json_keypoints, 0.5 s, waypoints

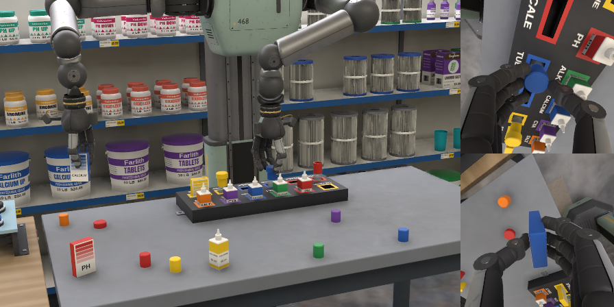R 277 -601 154, 2 -1 -100, -91 41 -2, 11, tips 0 -15 143, 23 14 147, 0 14 146, -23 14 146. L 349 -71 96, 0 0 -100, 97 25 0, 30, tips 0 23 145, 23 -18 146, 0 -25 147, -23 -17 146. Base. Camera 2028 -773 608, -91 32 -25, 33 94 -3
{"right": {"points": [274.9, -600.8, 273.5, 291.0, -607.9, 153.8, 262.9, -595.1, 153.3], "thumb": [0.0, -14.7, 143.3], "index": [23.0, 13.8, 146.6], "middle": [0.0, 13.9, 146.3], "ring": [-23.0, 14.0, 146.2]}, "left": {"points": [348.7, -70.2, 216.3, 373.6, -64.6, 96.4, 325.0, -76.9, 96.2], "thumb": [0.0, 23.3, 145.0], "index": [23.0, -17.6, 145.8], "middle": [0.0, -24.6, 147.4], "ring": [-23.0, -17.4, 145.9]}, "base": [0.0, 0.0, 0.000]}

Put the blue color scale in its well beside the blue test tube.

{"right": {"points": [297.7, -462.7, 297.9, 309.0, -465.8, 178.0, 289.7, -459.7, 177.8], "thumb": [0.0, 23.9, 116.5], "index": [23.0, -10.3, 134.6], "middle": [0.0, -10.2, 134.3], "ring": [-23.0, -9.1, 134.4]}, "left": {"points": [349.8, -70.4, 215.6, 380.6, -62.8, 95.6, 319.5, -78.5, 95.5], "thumb": [0.0, 32.2, 144.0], "index": [23.0, -27.3, 145.9], "middle": [0.0, -32.5, 146.2], "ring": [-23.0, -27.2, 145.9]}, "base": [0.0, -0.4, 0.000]}
